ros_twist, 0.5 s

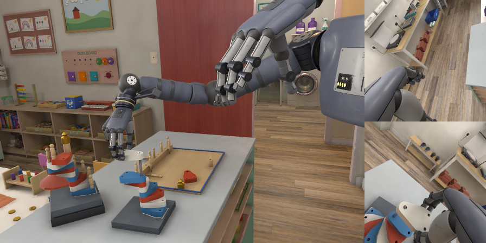R 675 -310 223, 0 0 -100, 59 81 0, 43, tips 15 17 124, 24 76 125, 6 75 125, -11 43 55, -22 42 51. L 519 178 466, 0 0 -100, -100 0 0, 96, tips 15 12 123, 21 -106 124, 4 -106 125, -13 -107 122, -28 -104 102. Base. Camera 760 546 541, -30 -92 -26, -95 32 -5

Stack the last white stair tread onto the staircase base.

right_twist: {linear: {x: -0.001, y: 0.001, z: -0.054}, angular: {x: 0.00, y: 0.00, z: 0.00}}
right_gripper: {position: 0.029}
right_thumb: {thumb_x: 0.000, thumb_y: 0.000, thumb_z: 0.000}
right_index: {index_x: 0.000, index_y: 0.000, index_z: 0.000}
right_middle: {middle_x: 0.000, middle_y: 0.000, middle_z: 0.000}
right_ring: {ring_x: 0.000, ring_y: 0.000, ring_z: 0.000}
right_little: {little_x: 0.000, little_y: 0.000, little_z: 0.000}
left_twist: {linear: {x: 0.000, y: 0.000, z: 0.000}, angular: {x: 0.00, y: 0.00, z: 0.00}}
left_gripper: {position: 0.096}
left_thumb: {thumb_x: 0.000, thumb_y: 0.000, thumb_z: 0.000}
left_index: {index_x: 0.000, index_y: 0.000, index_z: 0.000}
left_middle: {middle_x: 0.000, middle_y: 0.000, middle_z: 0.000}
left_ring: {ring_x: 0.000, ring_y: 0.000, ring_z: 0.000}
left_little: {little_x: 0.000, little_y: 0.000, little_z: 0.000}
cmd_vel: {linear: {x: 0.000, y: 0.000}, angular: {z: 0.000}}
